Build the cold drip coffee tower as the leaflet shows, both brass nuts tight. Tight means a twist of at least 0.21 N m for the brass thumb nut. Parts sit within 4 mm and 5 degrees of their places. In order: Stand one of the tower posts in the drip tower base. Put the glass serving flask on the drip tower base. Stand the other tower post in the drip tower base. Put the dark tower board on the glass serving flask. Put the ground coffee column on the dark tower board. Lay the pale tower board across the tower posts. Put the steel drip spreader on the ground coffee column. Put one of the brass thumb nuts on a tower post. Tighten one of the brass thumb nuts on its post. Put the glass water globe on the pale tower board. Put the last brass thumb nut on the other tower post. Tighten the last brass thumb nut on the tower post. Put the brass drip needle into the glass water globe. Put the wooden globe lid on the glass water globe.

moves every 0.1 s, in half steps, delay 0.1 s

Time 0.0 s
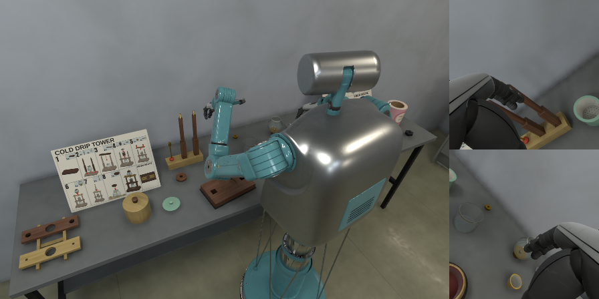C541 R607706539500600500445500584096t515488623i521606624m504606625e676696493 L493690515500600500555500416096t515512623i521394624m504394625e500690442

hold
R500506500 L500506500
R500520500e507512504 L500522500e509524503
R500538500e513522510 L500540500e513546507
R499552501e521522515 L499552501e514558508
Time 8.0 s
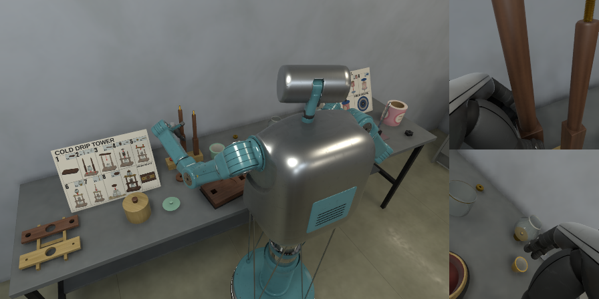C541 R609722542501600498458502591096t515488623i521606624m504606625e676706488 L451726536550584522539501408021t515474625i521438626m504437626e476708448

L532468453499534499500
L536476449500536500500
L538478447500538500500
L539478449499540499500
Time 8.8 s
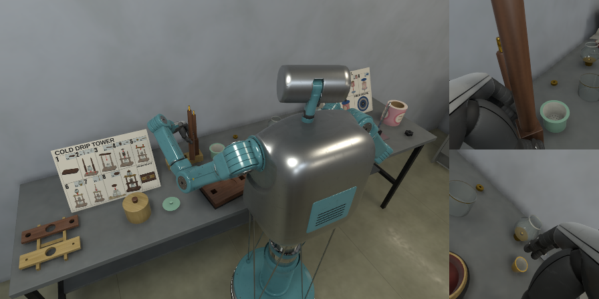C541 R610722542501600498458502591096t515488623i521606624m504606625e676706488 L467716515553584494489500401021t515474625i521438626m504437626e470707439

L541496447499538499500e467486459
L541500447499538499500e469484461
L539504449500538497500e470482462
L539506449500538497500e470482462
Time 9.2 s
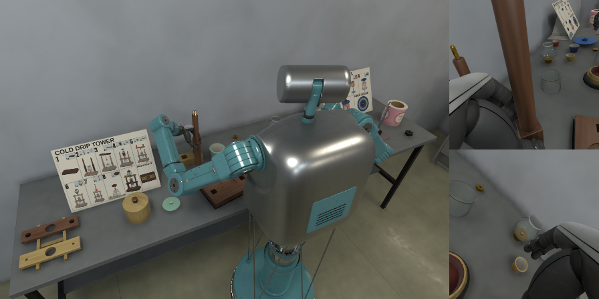C541 R610722542501600498458502591096t515488623i521606624m504606625e676706488 L475715503550584480463499407021t515474625i521438626m504437626e463704431

L541512447499538499500e476484465
L542516446499538499500e481486470
L541516447501538499500e487488473
L541518447501538499500e487488476
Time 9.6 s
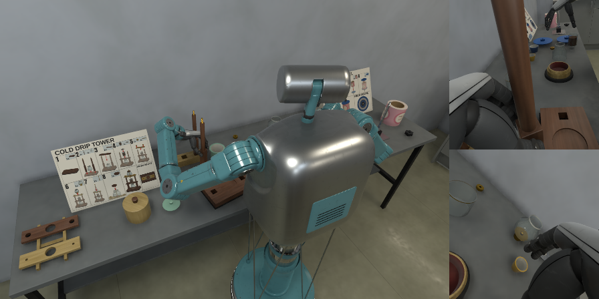C541 R610722542501600498458502591096t515488623i521606624m504606625e676706488 L483718492543584467439499421021t515474625i521438626m504437626e459701424

L541518447499538499500e487488479
L538524450499534499500e493496484
L532532459499530499500e504506487
L522540472499520499500
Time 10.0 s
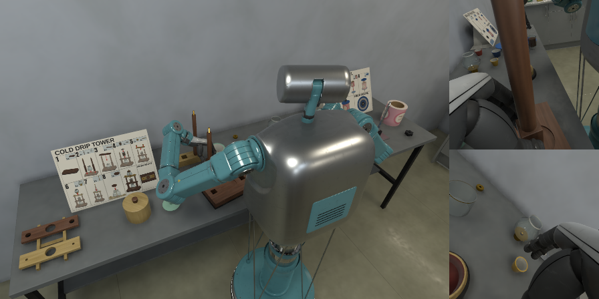C541 R610722542501600498458502591096t515488623i521606624m504606625e676706488 L491723481533584457421500439021t515474625i521438626m504437626e458700420

L511544486500510500500
L504536496
hold
hold
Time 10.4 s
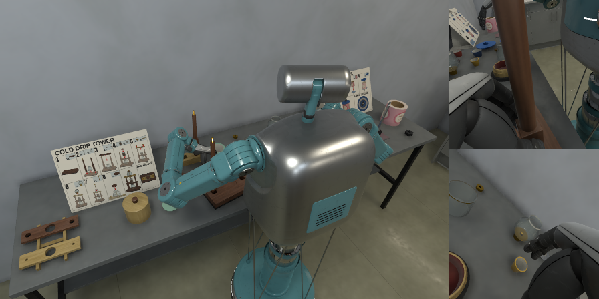C541 R609722542501600498458502591096t515488623i521606624m504606625e676706488 L493730478530584455417500444021t515474625i521438626m504437626e459702419

L499500501t502483495
hold
hold
L501510501500498500500
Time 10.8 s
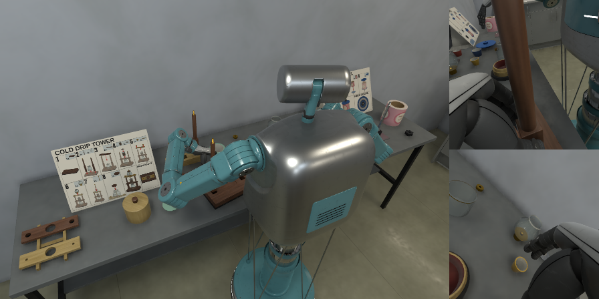C541 R609722542501600498458502591096t515488623i521606624m504606625e676706488 L493730478530584455417500444021t515473624i521438626m504437626e459702419

L503520503
L503526503
L501524501
L500526500
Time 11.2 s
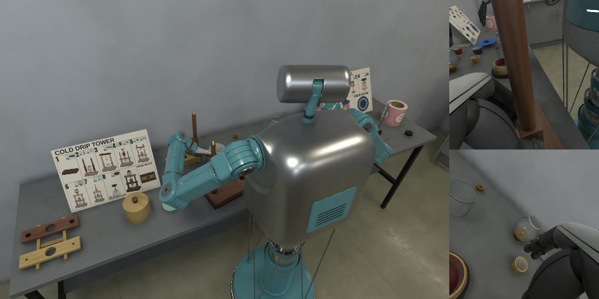C541 R610722542501600498458502591096t515488623i521606624m504606625e676706488 L493735479531584455417500444021t516473624i521438626m504437626e461704419

L500528500
L500530500
L500526500
L500516500499498501500
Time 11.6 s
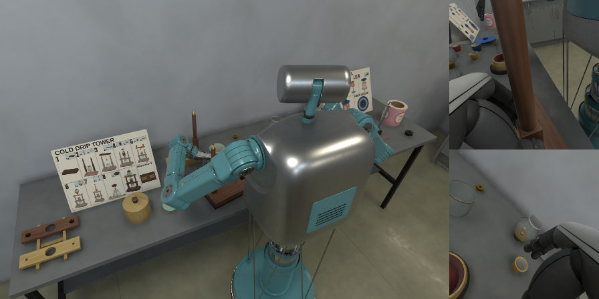C541 R610722542501600498458502591096t515488623i521606624m504606625e676706488 L493740478531584455417500444021t516473624i521438626m504437626e462705419

L500506500
hold
hold
R511510506500490500500t500505501i500495501m500494500 Lt501492498i500506498m500503499
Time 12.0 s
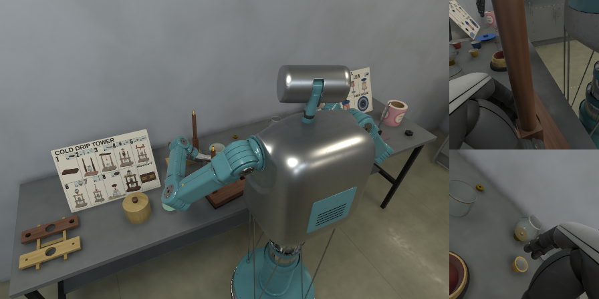C541 R610722542501600498458502591096t515488623i521606624m504606625e676706488 L493742479531584455418499443021t516473624i521438626m504437626e462705419

R526520511500478500500t500511501i500489501m500489500 Lt499500500i500501500m500501500
R540528517501470501500t500511501i500488501m500488500 Lt500501500i500499500m500499500
R543530520501466501500t500506500i500496500m500495500 L500502500500502500500t500501500i500498500m500498500
R545532520503462500500t500504500i500497500m500495500 Lt500501500i500497500m500497500
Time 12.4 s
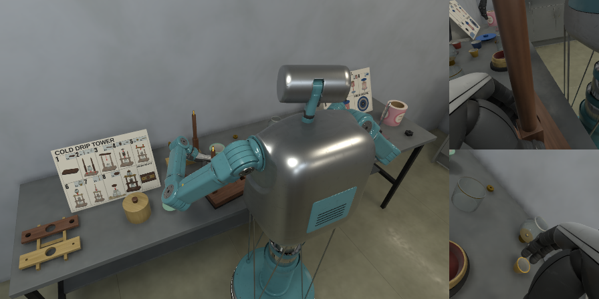C541 R616727545500600498441502581080t515499624i521594626m504595625e682702481 L493742478531584455418499443025t516476625i521436626m504436626e462706419

R547534521503462500500t500507501i500496500m500497500 L499496501t500502500i500497500m500497500
R547540521501464501500t500502500i500499500m500498500 L492476511t500507500i500490500m500491500
R543544520501466501500t500505500i500498500m500499500 L483456523t500508500i500489500m500489500
R528546514501476501500t500511500i500494501m500496500 L479444533t500505500
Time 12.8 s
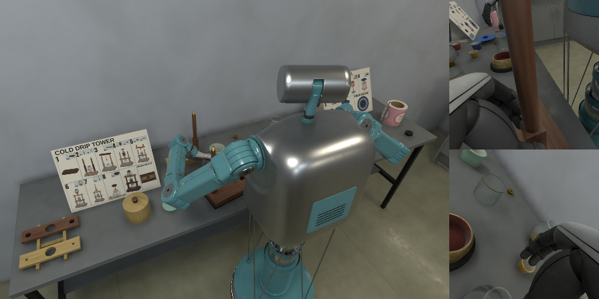C541 R625734549500600499424500565073t515504625i521592626m504592625e686698479 L492739480530584455418499443036t516480625i521429626m504429626e462705420

R516542507501486499500t500498500i500500499m500499500 L478440531500498500500m500496499e480472531
R507526501i500502500 L473444527504494501500e472464517
R501510501m500502500 L466452520509488506500
Ri500501500 L460468509513480510500
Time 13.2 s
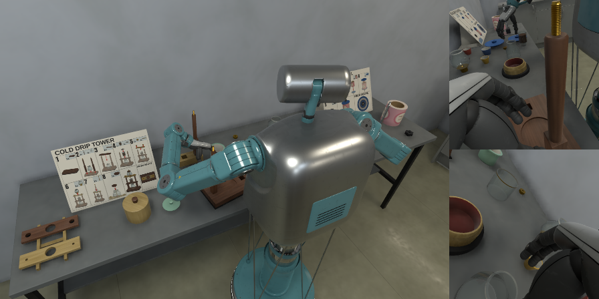C541 R628741550500600500418500558072t515504625i521591626m504591625e687697478 L487727486531585457419499441045t515483625i521423626m504423625e458699426

L458482497517474514500
L459490490516472515500
L462492490516472515500e491488438
L460492492517472517500e494488441
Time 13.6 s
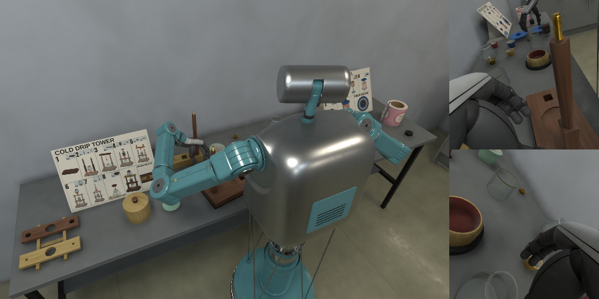C541 R628741550500600500418500558074t515502625i521591625m504591625e687697478 L478723486528592472431499427045t515483625i521423626m504423625e454695417

L460492492516472518500e494484441
L460492492513472518500
L462492490511472520500
L463492492511472520500
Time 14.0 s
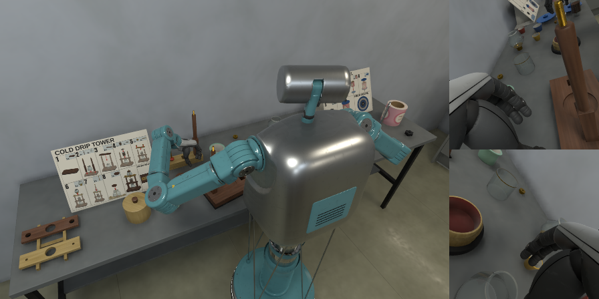C541 R628741550500600500418500558074t515502625i521591625m504591625e687697478 L469722485519598489450500413045t515483625i521423626m504423625e452690402

L462492493511472520500
L463494495510474521500
L466494495507476521500
L475494494506480517500
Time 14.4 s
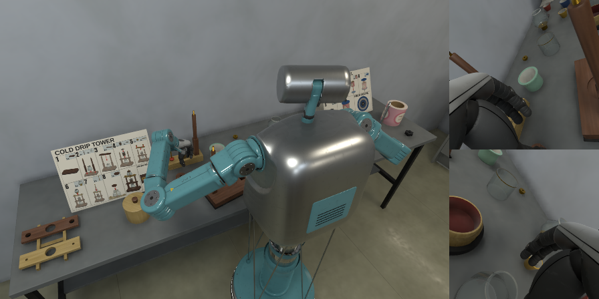C541 R628741550500600500418500558074t515502625i521591625m504591625e687697478 L460720484505600498467500405045t515483625i521423626m504423625e452685393

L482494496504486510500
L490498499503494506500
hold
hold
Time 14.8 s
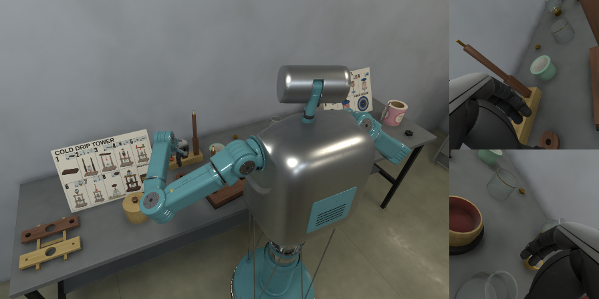C541 R628741550500600500418500558074t515502625i521591625m504591625e687697478 L458720484500600501473501404045t515483625i521423626m504423625e452684391

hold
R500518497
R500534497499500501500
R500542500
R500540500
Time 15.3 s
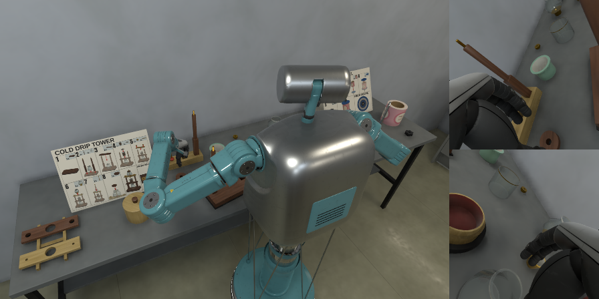C541 R628746550500600500418500558074t515502625i521591625m504591625e685699477 L458720484500600501473500404045t515483625i521423626m504423625e452684391

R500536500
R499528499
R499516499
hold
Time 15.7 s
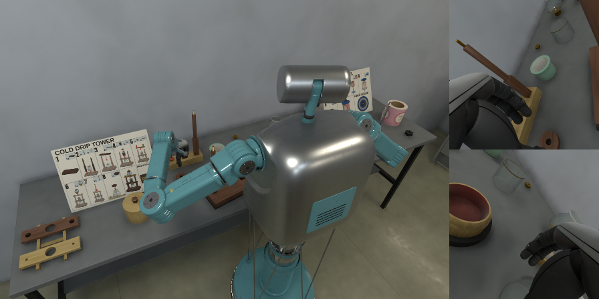C541 R628753550500600499418500558074t515502625i521591625m504591625e684701476 L458720484500600501473500404045t515483625i521423626m504423625e452684391

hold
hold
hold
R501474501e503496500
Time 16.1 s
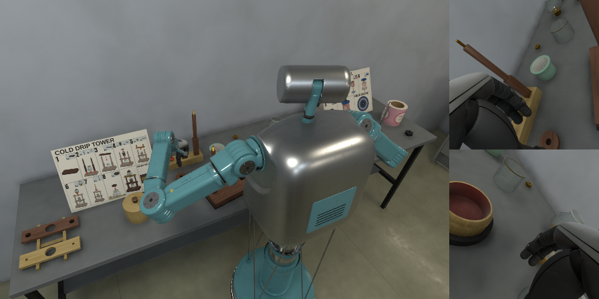C541 R628753550500600500418500558074t515502625i521591625m504591625e684701476 L458720484500600501473500404045t515483625i521423626m504423625e452684391

R501450501
R500442500
R499452499
R500472500
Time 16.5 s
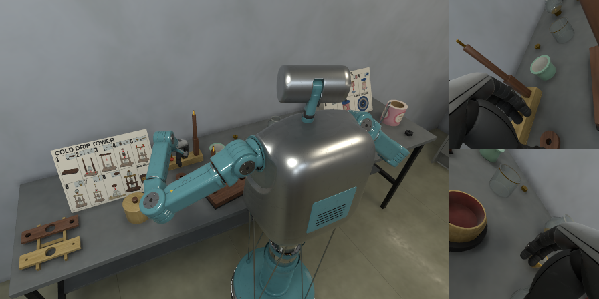C541 R628744550500600500418500558074t515502625i521591625m504591625e686698477 L458720484500600501473500404045t515483625i521423626m504423625e452684391

hold
hold
R500500500
hold
R503500511500496500500
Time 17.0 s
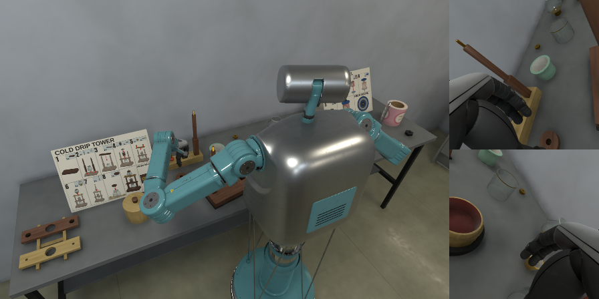C541 R628741550500600500418500558074t515502625i521591625m504591625e686698478 L458720484500600501473500404045t515483625i521423626m504423625e452684391

R509500534500488500500
R516500552500482500500
R519500561500480500500
R519498564500480500500
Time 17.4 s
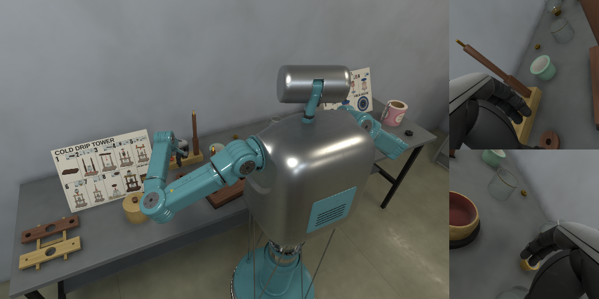C541 R631741559500600499412500548074t515502625i521591625m504591625e686695487 L458720484500600500473500404045t515483625i521423626m504423625e452684391

R519498564503480500500
R519500558503480500500
R514500545501484499500
R509498531500490500500
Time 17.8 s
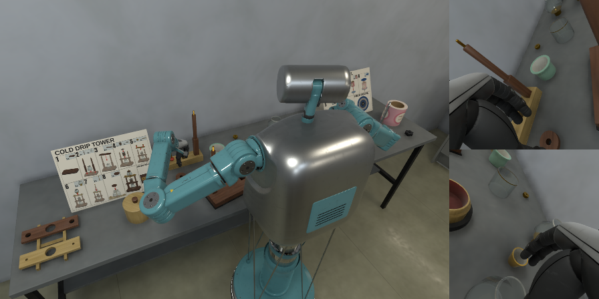C541 R634741570500600500407500537074t515502625i521591625m504591625e682694496 L458720484500600500473500404045t515483625i521423626m504423625e452684391

hold
hold
hold
hold
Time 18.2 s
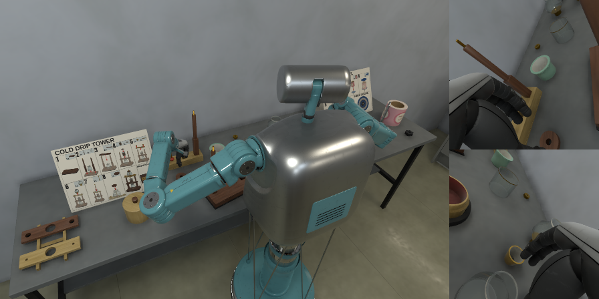C541 R635741573500600500406500534074t515502625i521591625m504591625e680693500 L458720484500600501473500404045t515483625i521423626m504423625e452684391

R500520500
R500538500
R501544499
R500540500501500499500
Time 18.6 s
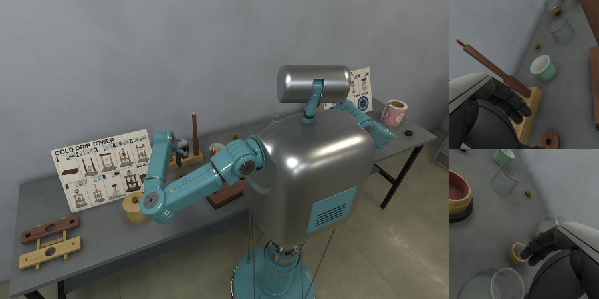C541 R635747573499600500406500534074t515502625i521591625m504591625e679696500 L458720484500600501473500404045t515483625i521423626m504423625e452684391

R499536499
R499528499
R500516500
hold
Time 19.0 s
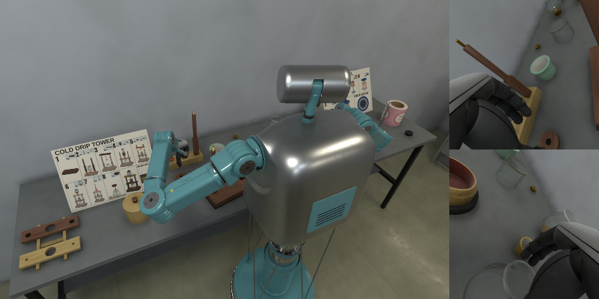C541 R634753572500600500406500534074t515502625i521591625m504591625e677698499 L458720484500600501473500404045t515483625i521423626m504423625e452684391

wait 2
Rt500503500i500495500m500495500
hold
Rt500503500i500495500m500495500
Rt500503500i500495500m500495500
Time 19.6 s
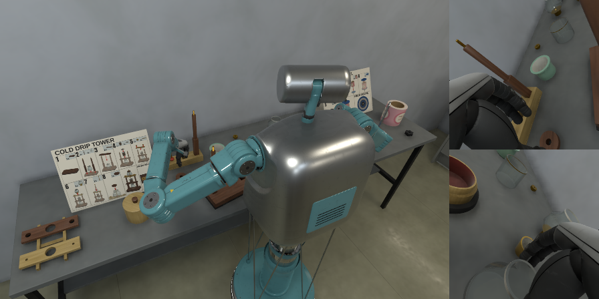C541 R635753573500600501406500534068t515505625i521587625m504587625e677698499 L458720484500600501473500404045t515483625i521423626m504423625e452684391

Rt500503500i500495500m500495500
Rt500503500i500495500m500495500
Rt500503500i500495500m500495500
Rt500504500i500495500m500495500
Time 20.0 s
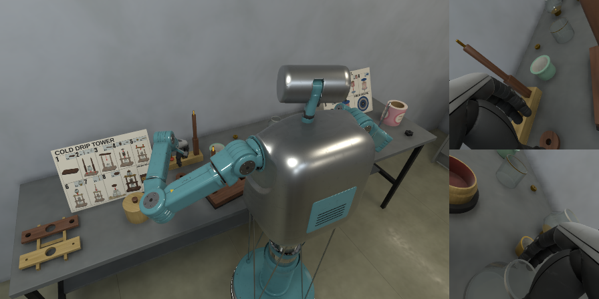C541 R635753572500600501406500534058t515508625i521581625m504581625e677698499 L458720484500600501473500404045t515483625i521423626m504423625e452684391

Ri500495500m500495500
Rt500504500i500495500m500495500
Rt500504500i500501500m500495500
Rt500504500i500502500m500495500
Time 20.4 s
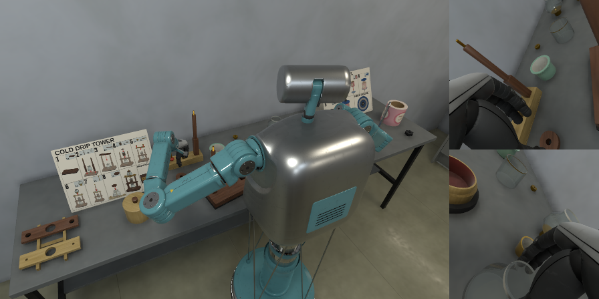C541 R635753573500600501406500534049t515512625i521576626m504575626e677698499 L458720484500600501473500404045t515483625i521423626m504423625e452684391

Rt500502500i500497500m500499500
Rt500507499i500492499m500497499
Rt500512498i500490498m500496498
Rt500513498m500495498
R500486500t501515498i500491498m500494498
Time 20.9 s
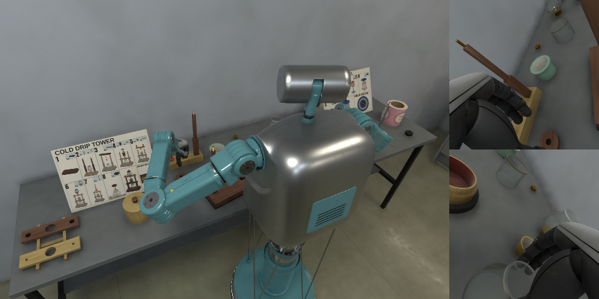C541 R635753572500600501406500534046t515513624i521573625m504574625e677698499 L458720484500600501473500404045t515483625i521423626m504423625e452684391

R499460499m500494499
R493438490500496500500i499491499
R486428477500490500500
R479422462500484500500
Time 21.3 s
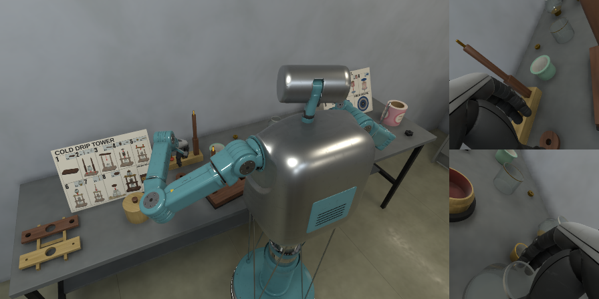C541 R633742570500600501405500531045t515513624i521573625m504574625e681694499 L458720484500600501473500404045t515483625i521423626m504423625e452684391

R471418452500480500500
R467418445497478500500
R467422445497478500500
R473434453499480501500
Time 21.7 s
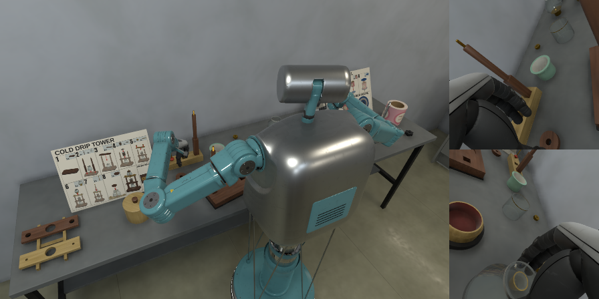C541 R627726560501600501401501517045t515513624i521573626m504574625e686687498 L458720484500600501473500404045t515483625i521423626m504423625e452684391

R480450466499484501500
R487468479499490501500
hold
hold
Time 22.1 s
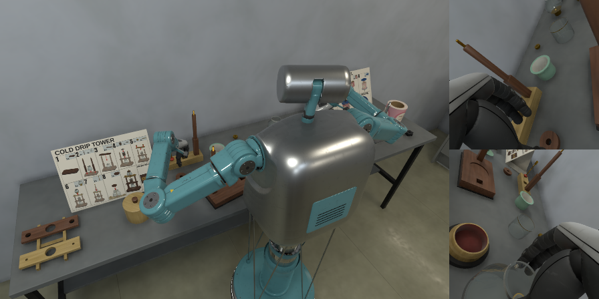C541 R624718555500600501400500509045t515513624i521573626m504574625e687685498 L458720484500600501473500404045t515483625i521423626m504423625e452684391

R500500500
hold
hold
B500504500
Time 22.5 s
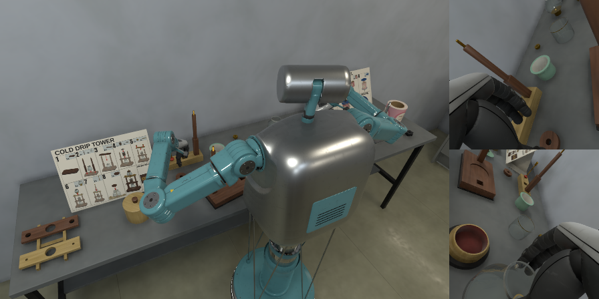C541 R624718555500600500400500509045t515513624i521573626m504574625e687685498 L458720484500600501473500404045t515483625i521423626m504423625e452684391

B500513500
B500523500
B500532501
B500540501
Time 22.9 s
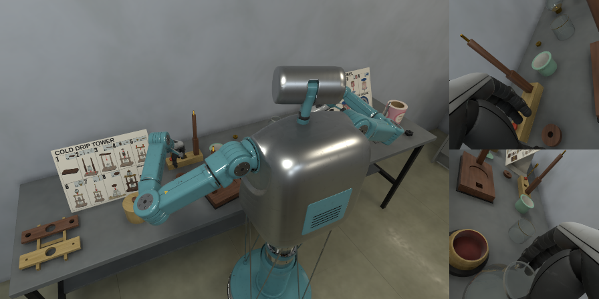C541 R616718551500600500400500509045t515513624i521573626m504574625e679685495 L450720480500600500473500404045t515483625i521423626m504423625e444684387

B500547501
B499553500
B499558500
B500563501
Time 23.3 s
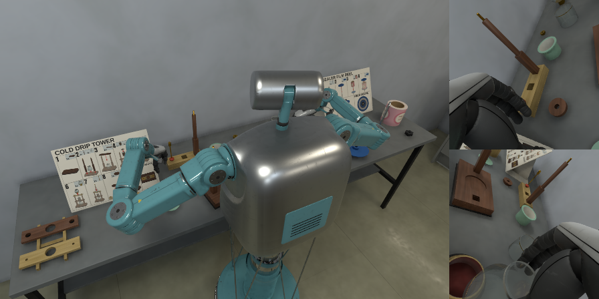C541 R595718541500600500400500509045t515513624i521573626m504574625e658685485 L429720470500600500473500404045t515483625i521423626m504423625e424684377

B500566501
B500568501
B500569501
B500568501
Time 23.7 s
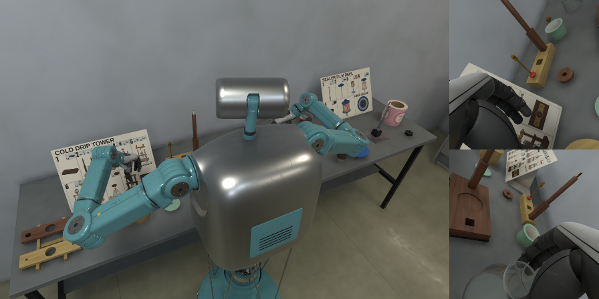C541 R567718529500600500400500508045t515513624i521573626m504574625e631685473 L402720457500600501474500404045t515483625i521423626m504423625e397684364

B500566500
B500563500
B500559501
B500553501
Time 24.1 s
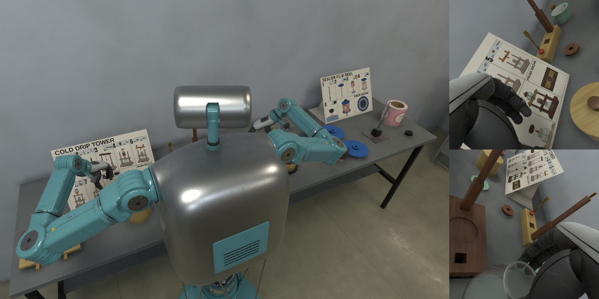C541 R542718517500600500400500508045t515513624i521573626m504574625e605685461 L376720445500600501474501403045t515483625i521423626m504423625e371684352

B500547501
Rt500514498 B499540500
B499532500
B500523500
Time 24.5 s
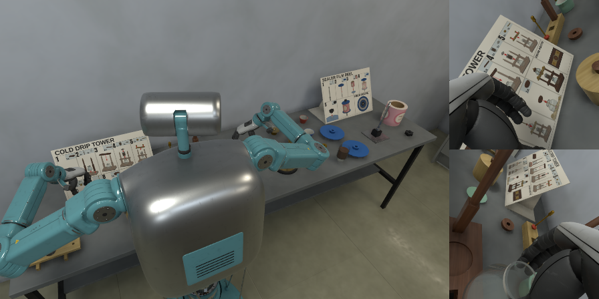C541 R527718510500600500400500508045t515513624i521573626m504574625e592685455 L361720438500600501474501403045t515483625i521423626m504423625e358684345

B500513500
B500505500
hold
hold
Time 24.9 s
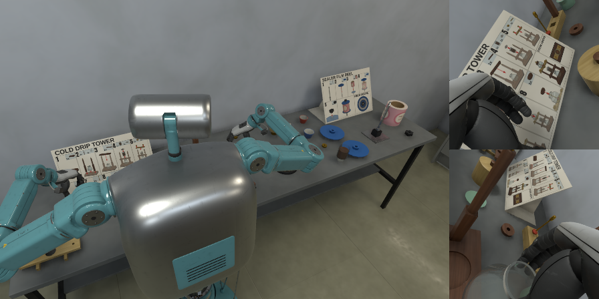C541 R522718508500600500400500508045t515513624i521573626m504574625e586685452 L357720436500600501474500403045t515483625i521423626m504423625e352684342

hold
hold
hold
R499502496
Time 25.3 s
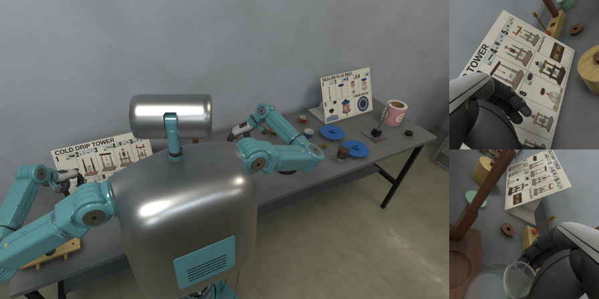C541 R522718508500600500400500508045t515513624i521573626m504574625e586685452 L357720436500600501474500403045t515483625i521423626m504423625e352684343

R486516477
R470532456
R456546437
R451554427
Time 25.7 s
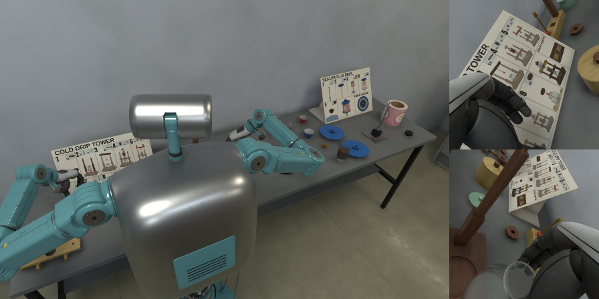C541 R517725500500600500400500508045t515513624i521573626m504574625e586689447 L357720436500600501474500403045t515483625i521423626m504423625e352684343

R457560435500502503500
R467560451
R480556472
R491548489
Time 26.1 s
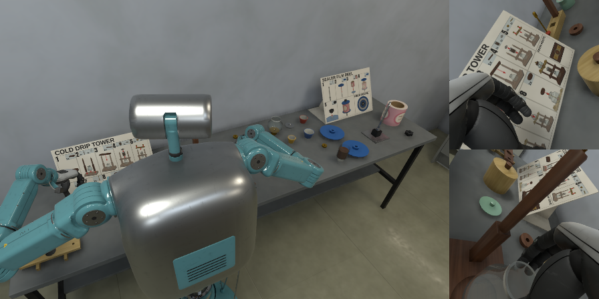C541 R510736490499600500400499509045t515513624i521573626m504574625e585694441 L357720435500600501474500403045t515483625i521423626m504423625e352684343

R499528499
hold
R501500499
hold
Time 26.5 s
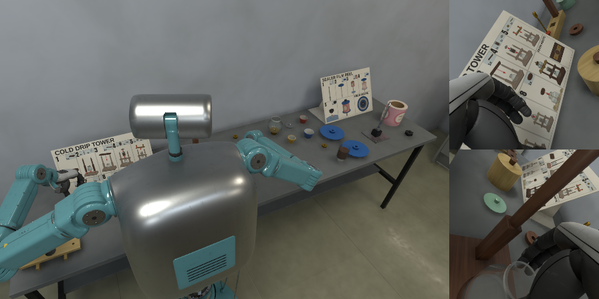C541 R510741489499600500400499509045t515513624i521573626m504574625e584697439 L357720436500600501474500403045t515483625i521423626m504423625e352684343

hold
R500510500
R501520499
R501524499
